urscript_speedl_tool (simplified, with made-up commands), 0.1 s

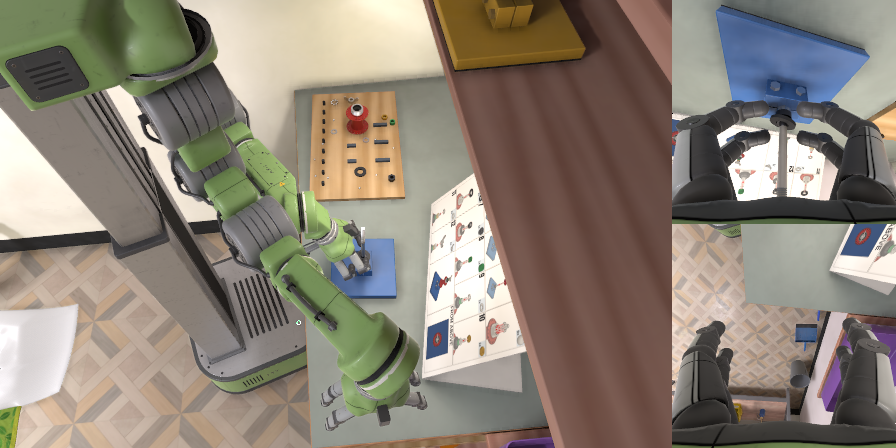R 20 799 166, 0 100 0, 98 0 20, 126, tips 18 -74 147, 18 74 147, -18 74 147, -18 -74 147. L 2 993 531, 43 90 9, -20 0 98, 27, tips 18 20 130, 18 -23 130, -18 -23 130, -18 23 130. Base. Camera 1062, -4 85 53, 100 5 0

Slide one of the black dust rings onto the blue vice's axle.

right: speedl(in_tool([-0.003, 0.000, 0.002, 0.00, 0.00, 0.00]), a=5)
right: rq_move(0)
right: set_thumb([0.000, 0.000, 0.000])
right: set_index([0.000, 0.000, 0.000])
right: set_middle([0.000, 0.000, 0.000])
right: set_ring([0.000, 0.000, 0.000])
left: speedl(in_tool([-0.001, -0.016, 0.009, -0.41, 0.00, -0.81]), a=5)
left: rq_move(208)
left: set_thumb([0.000, 0.000, 0.000])
left: set_index([0.000, 0.015, 0.000])
left: set_middle([0.000, 0.017, 0.000])
left: set_ring([0.000, -0.017, 0.000])
set_base([0.000, 0.000, 0.00])
